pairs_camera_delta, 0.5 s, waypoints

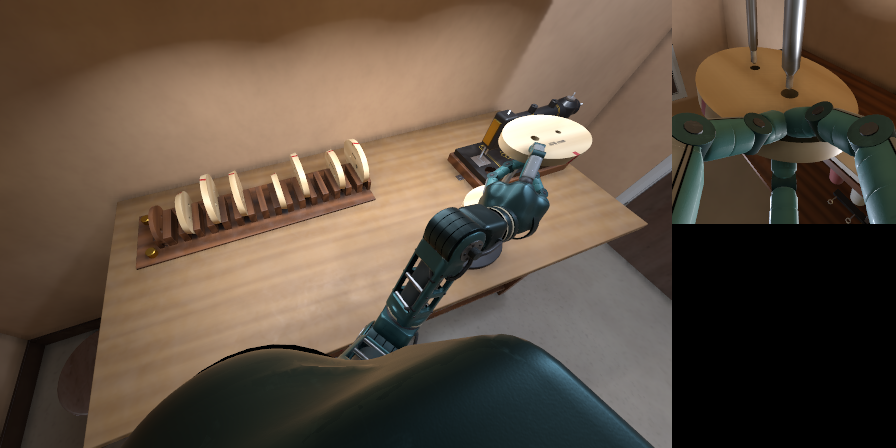R 348 -112 493, 53 -75 40, -78 -61 -11, 8, tips 0 -5 146, 6 4 148, -22 13 153. Base. Head -36 54. Camera 695, 0 -59 -81

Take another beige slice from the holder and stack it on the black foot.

position x=+0 y=+57 z=+77 rotation rx=+0.1 ry=+0.1 rz=-0.1 grip=+12 thumb thumb_x=+0 thumb_y=+16 thumb_z=-12 index index_x=-26 index_y=-16 index_z=-24 middle middle_x=+40 middle_y=-23 middle_z=-32 | base forward=+0 left=+0 turn_left=+0.0
